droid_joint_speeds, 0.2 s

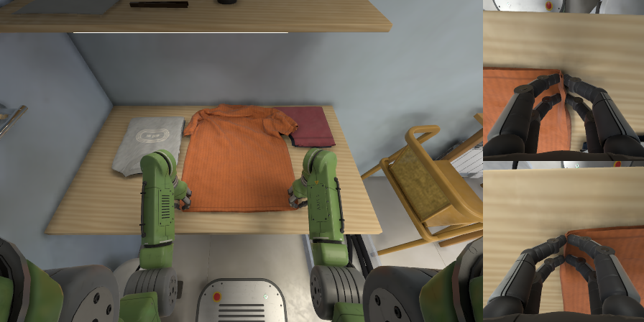R joints 4 -31 70 64 134 129 39, 433 -221 24, 0 0 -100, -1 100 0, 0, tips 18 -2 146, 18 14 147, -18 10 147, -18 -5 146. L joints 6 -18 42 88 122 145 26, 426 231 24, 0 -1 -100, 0 100 -1, 0, tips 18 3 147, 18 -12 148, -18 -9 148, -18 7 148. Torso joints 690. Base. Head 0 54. Camera 105 0 747, 58 0 -81, 0 -100 0

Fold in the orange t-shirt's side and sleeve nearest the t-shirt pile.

[0.00, -0.21, 0.14, 0.14, -0.08, 0.12, -0.08, 1.00, 0.000, 0.000, 0.000, 0.000, 0.000, 0.000, 0.000, 0.000, 0.000, 0.000, 0.000, 0.000, 0.01, -0.18, 0.16, 0.09, -0.12, 0.15, -0.13, 1.00, 0.000, 0.000, 0.000, 0.000, 0.000, 0.000, 0.000, 0.000, 0.000, 0.000, 0.000, 0.000, 0.000, 0.000, 0.000, 0.00, 0.00, 0.00]
